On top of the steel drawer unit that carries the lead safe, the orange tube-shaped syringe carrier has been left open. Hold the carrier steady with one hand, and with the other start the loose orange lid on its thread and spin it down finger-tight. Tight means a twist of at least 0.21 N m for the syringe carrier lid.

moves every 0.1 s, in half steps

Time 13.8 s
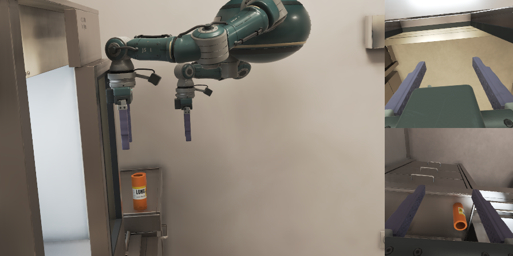C510 R490594722500600500505500400080e538533750 L455568581500600500495500600080e509509568

hold
R495500504500492500500 L501498512501502504500
R488500510502482499500 L504494530505506509500
R478500519502466499500 L508488558509512516500
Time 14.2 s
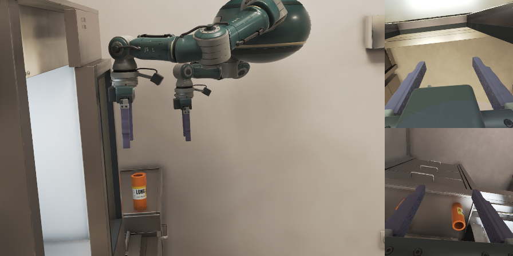C510 R489594723500600501513501401080e538533750 L456568584496600502497498600080e511509567

R470500525502452499500 L513482582513518523500
R464500533504442499500 L514478598515522529500
R462500534504440499500 L512476601515522531500
R460498534504438499500 L508474606517522530500
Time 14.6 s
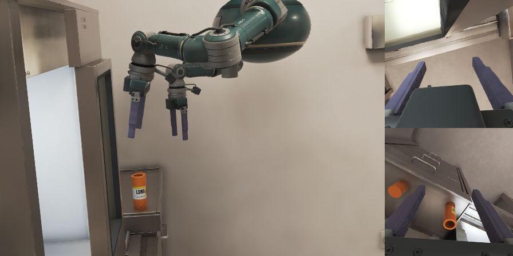C510 R482594729501600503549502413080e532530752 L458563602478597512512490599080e516511563

R461498532504438499500 L503474605517522530500
R459500532504438499500 L499474606517524530500
R459500532504438499500 L495474607517524530500
R459500532504438501500 L492472609517524530500
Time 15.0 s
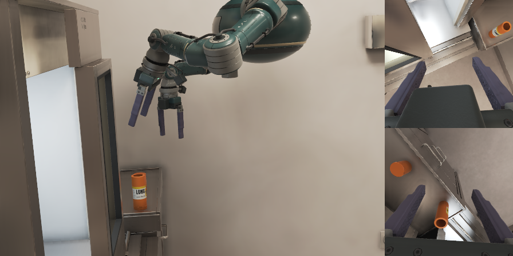C510 R474594736500600505580503440080e526527753 L458558623462588527530484594080e517514565

R461500532504438501500 L489472607517522530500
R462500534504438499500 L487472606517522530500
R460498534504438499500 L486472604515522531500e482524532
R459498532504438499500 L485472606516524533500e481524537
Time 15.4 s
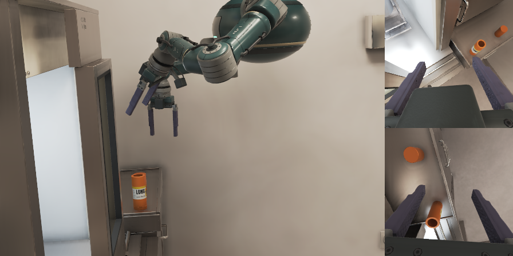C510 R466594742498600507597504477080e521524753 L455553643450576542547483587080e513519571

R461500530504438499500 L487470606516522533500
R459500532504438501500 L487472606517522530500
R459500532504438501500 L489470605517522530500
R459500532504438499500 L489470605515524531500
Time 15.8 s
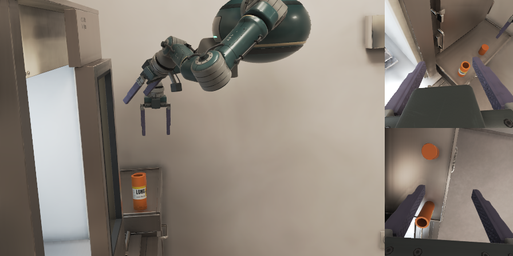C510 R459594748495600508598503518080e516522751 L453547664443559557563486577080e510524579

R461500530504438499500 L490470603515522531500
R459500532504438499500 L488470603515522531500
R459500532504438501500 L490470605517522530500
R461498530504442501500 L491470600515522531500
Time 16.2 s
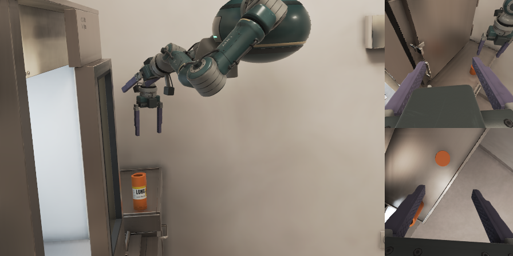C510 R451594754493599508583502556080e510520748 L451541684443540571576493565080e507529591

R466500526504446499500 L494474589514520527500
R473500522504456499500 L493480571510516522500
R480500516502468499500 L494486552509512516500
R488500510502482501500 L496490528505506509500
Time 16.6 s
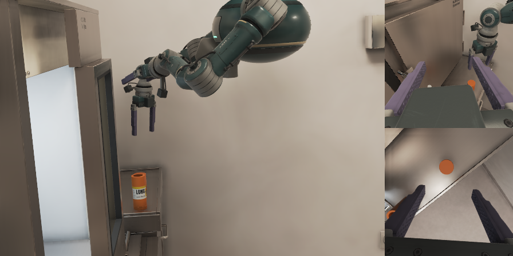C510 R446594758491599507565500576080e504518744 L449538697445527579582500557080e505530600

L499496511
hold
R501500502500500500500
L500500500
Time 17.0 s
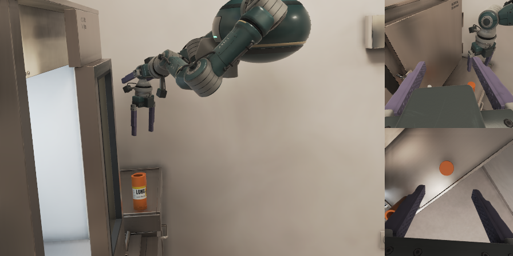C510 R446594759491599508564500577080e503518744 L450537698446527580583500556080e505530601

hold
hold
L500502500
R499498498e501506504 L500508500e497502497
Re504510507 L500512500e497508497
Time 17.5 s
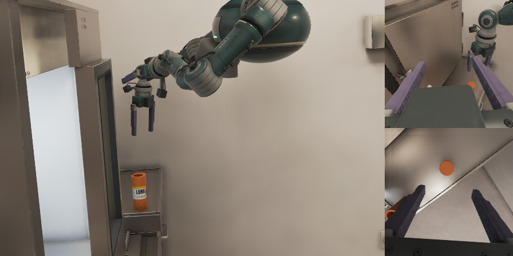C510 R446594759491599508564500577080e503519744 L450538698446527580583500556080e505530601

Re505514511 L499516498e497516497
Re506514513 L500520500e500522500
Re506518513 L500526500e500526500
Re506520513 L500530500e500530500
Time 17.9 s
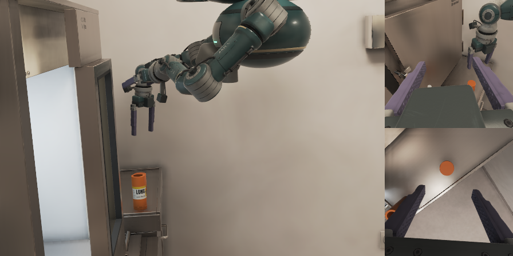C510 R446594759491599508564500577080e505521746 L450542698446527579582500557080e504534600

Re506524515 L500534500e500534500
Re506524515 L500536500e500538500
Re504526515 L500538500e500540500
Re504528513 L500542500e500542500
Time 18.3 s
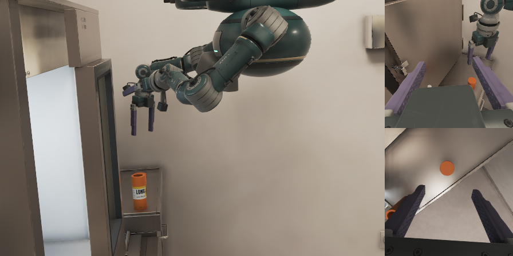C510 R446594758491599508564500577080e506526749 L450549698446527579583500557080e505541600

Re503528512 L500546500e500544500
Re501528512 L500548500e500546500
Re501530510 L500550500e500548500
Re501532510 L500550500e500550500
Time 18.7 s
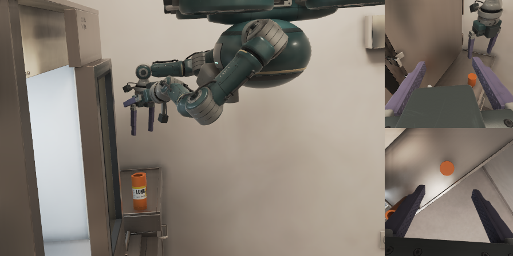C510 R446594758491599508564500577080e507532751 L450558698446527579583500557080e505550600

Re500532508 L500550500e500548500
Re498530507 L500550500e502548499
Re497528505 L500548500e502546499
Re497528505 L500548500e502546501
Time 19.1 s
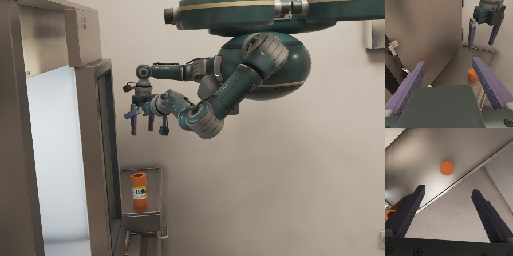C510 R446594759491599508564500577080e507538753 L450568698446527579583500556080e505559600

R500500500e497528503 L500546500e500546500
Re495528504 L500544500e500546500
Re494530502 L500542500e498544499
Re494530502 L500540500e498544499
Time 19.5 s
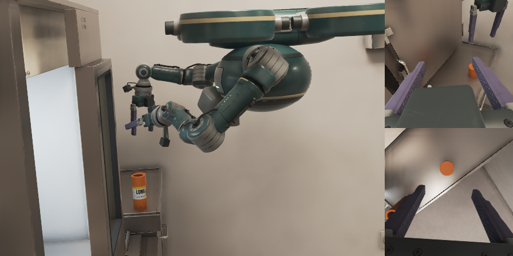C510 R446594759491599508564500577080e506543754 L450576698446527579582500557080e505568600

Re494530500 L500538500e496542499
R500502500e494526500 L500534500e498538499
Re494520500 L500528500e498532501
Re496516499 L500524500e500526500
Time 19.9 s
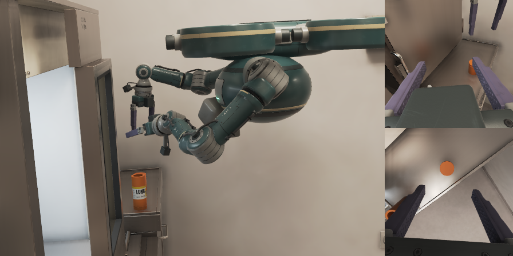C510 R445594759491599508564500577080e505548754 L450583698446527579582500557080e504576600

Re496514499 L500522500e500522500
L500518500e500516500
R500502500 L500512500e500512500
L500506500
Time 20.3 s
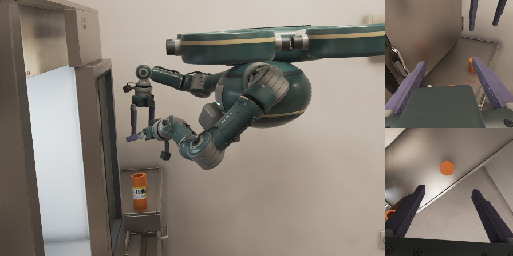C510 R446594759491599508564500577080e504551754 L450586698446527579583500556080e504579600

hold
hold
R500502500 L500504500
R500510500e500508500 L500510500e500508500
R500524500e500522500 L500524500e500522500
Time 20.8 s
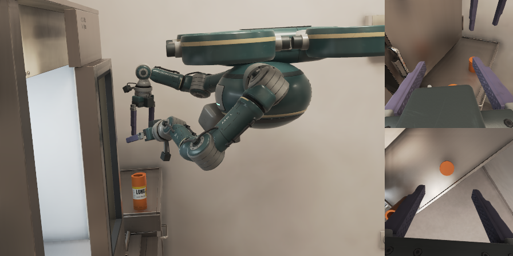C510 R445595759491599508564500577080e504551754 L450587698446527579583500557080e504580600

R500540500e500538500 L500538500e500538500
R500552500e502548499 L500552500e502548499
R500558500e502552501 L500560500e504552501
R500554500e502550501 L500554500e504550501
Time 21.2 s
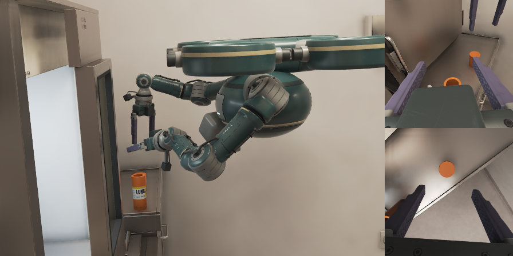C510 R445604759491599508564500577080e505559754 L450597698446527579582500557080e505588600

R500548500e500548500 L500548500e502548499
R500544500e500546500 L500542500e498544501
R500546500e500546500 L500546500e500546500
R500544500e500546500 L500544500e500546500
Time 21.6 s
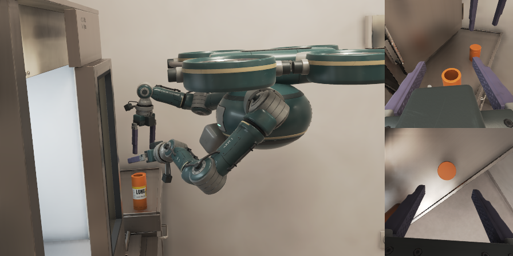C510 R445613759491599508564500577080e505569754 L450606698446527579583500556080e505597600

R500546500e500546500 L500546500e500546500
R500544500e500544500 L500544500e500544500
R500542500e500544500 L500542500e500542500
R500534500e500540500 L500536500e498540499
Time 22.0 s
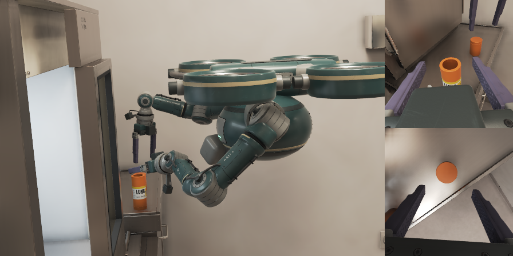C510 R445622759491599508564500577080e505577754 L450614698446527579583500557080e505606600

R500522500e498528501 L500520500e496528499
hold
L498500501
R500500500
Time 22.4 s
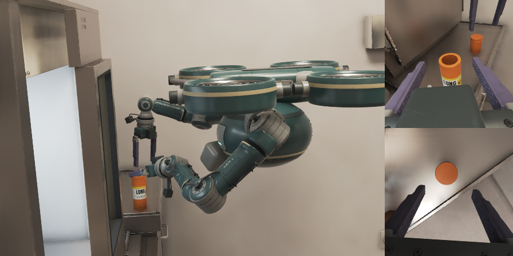C510 R445624759491599508564500577080e504581754 L449617698446527579582500557080e504609600

hold
hold
R489512505 L496510507500500500486
R477526513 L490520517
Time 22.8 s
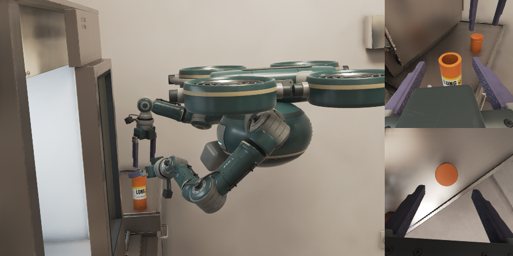C510 R444626759491599508564500577080e504581753 L449618699446527579583500556080e504609601

R469544515 L484528525
R469554515500498500486 L482532530
R479564508 L480536531
R489566505 L480536531
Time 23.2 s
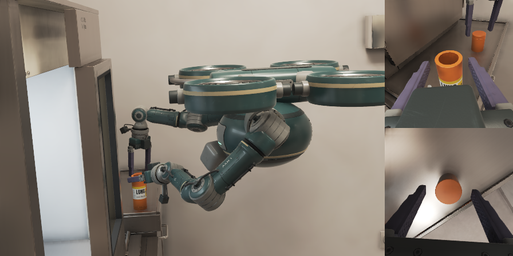C510 R439636762491599507563500578073e499582748 L445624705446527580583500556066e504610607

R498562501 L482532526
R500550500 L485526521
R500536500 L488520516
R498526501500500500477 L493514512500500500460
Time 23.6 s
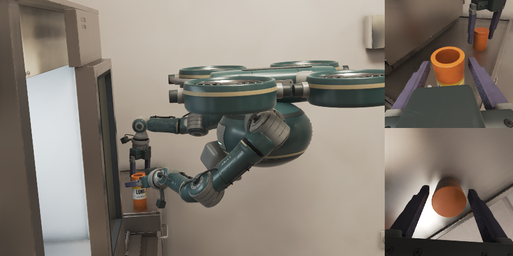C510 R439645762491599507563500578062e499586747 L442629709446527580583500557066e504609613

R500516500 L494508508500500500460
R500510500 L497504505500500500460
L497500503
L501500502500500500460
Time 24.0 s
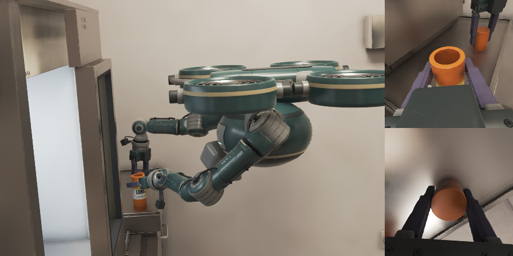C510 R439647762491599507563500578048e499587746 L442630710446527580583500556050e504609615

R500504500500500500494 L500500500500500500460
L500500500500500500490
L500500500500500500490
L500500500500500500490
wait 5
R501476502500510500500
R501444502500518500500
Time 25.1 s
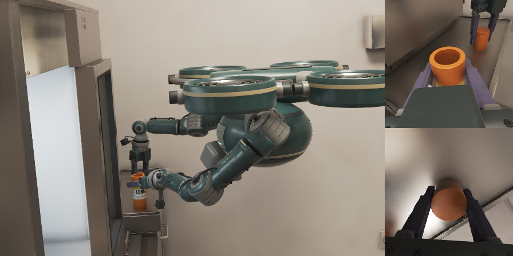C510 R439646761491599507564500577048e499586746 L442630710446527580583500556046e504609615

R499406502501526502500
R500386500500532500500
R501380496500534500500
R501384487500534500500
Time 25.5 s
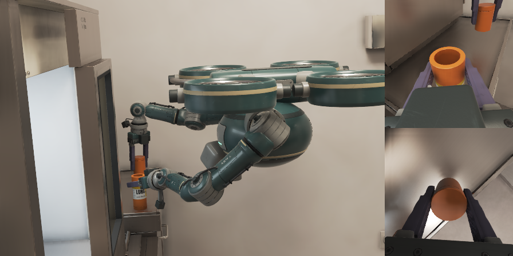C510 R439626762492599509578500562047e497579747 L442630710446527580583500556046e503609615

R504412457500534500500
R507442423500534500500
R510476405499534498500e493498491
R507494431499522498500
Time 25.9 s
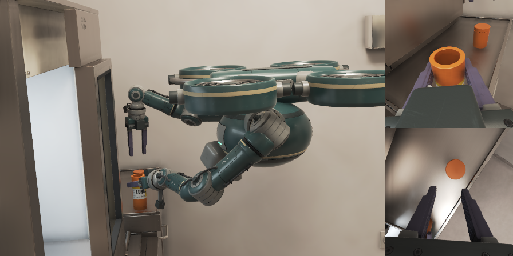C510 R440613750494599511590500543042e495575745 L442630710446527580583500556046e504609615

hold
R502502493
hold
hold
